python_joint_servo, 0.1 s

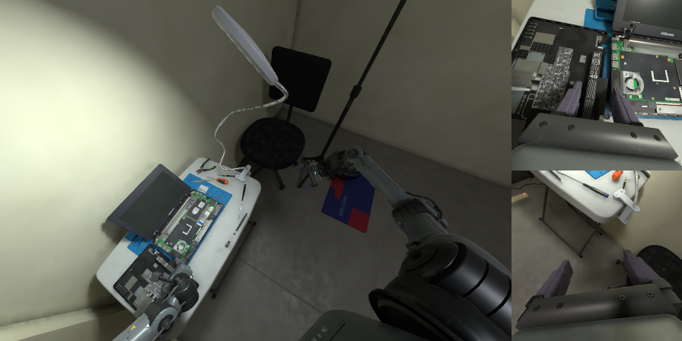R joints -4 49 8 73 -69 5 159, 431 -457 84, 43 56 -71, 90 -25 35, 94. L joints 51 44 -112 106 5 -76 -62, 431 229 40, 63 26 -73, 38 -93 0, 54. Torso joints 418. Base. Camera 215 -39 856, 42 -30 -85, -58 -81 0
right.servo_j([-0.075, 0.850, 0.138, 1.271, -1.210, 0.080, 2.776])
right.gripper.move(0.094)
left.servo_j([0.893, 0.769, -1.957, 1.847, 0.085, -1.322, -1.075])
left.gripper.move(0.054)
torso.move(0.418)
base.move(0.000, 0.000, 0.000)

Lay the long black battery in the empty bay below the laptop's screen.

left.servo_j([0.891, 0.766, -1.958, 1.842, 0.086, -1.318, -1.074])
